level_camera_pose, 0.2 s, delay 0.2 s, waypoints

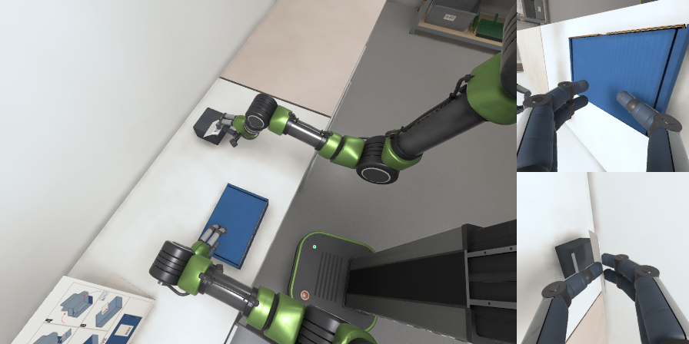R -157 711 516, -78 48 41, -42 -88 21, 0, tips 0 -7 144, 12 5 146, -12 6 146. L -155 763 132, 35 72 60, -33 69 -64, 37, tips 0 27 145, 12 -27 147, -12 -27 146. Base. Camera 903, -4 91 42, 100 4 0
R461678379422548541458412521000t500500500i500500500m500500500 L461691283535572560467569436037t500500500i500500500m500500500 B500500500

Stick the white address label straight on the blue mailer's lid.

R465678351421547540458412521000t500506498i500492496m500494498 L461691283534573560467569435037i500499500
